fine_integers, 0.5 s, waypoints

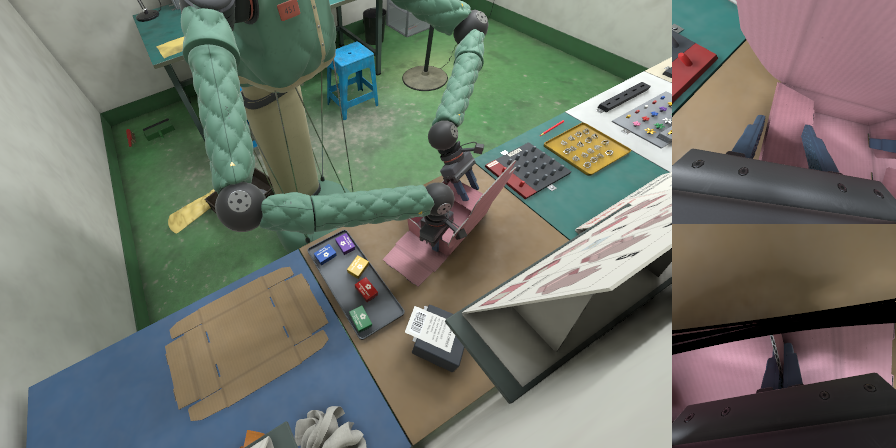R 807 -143 20, 18 1 -98, 3 -100 0, 2. L 788 64 76, 66 -5 -75, -2 -100 4, 52. Base. Camera 990 -685 905, -45 37 -81, 73 68 -9
80733,-14290,1981,-31261,-446,-2807,219,78792,6425,7631,28916,-103,11014,5199,0,0,0

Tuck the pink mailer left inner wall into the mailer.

80611,-14343,1866,-31378,-460,-2727,0,78700,6581,7437,29035,-151,10927,3711,-14,10,4
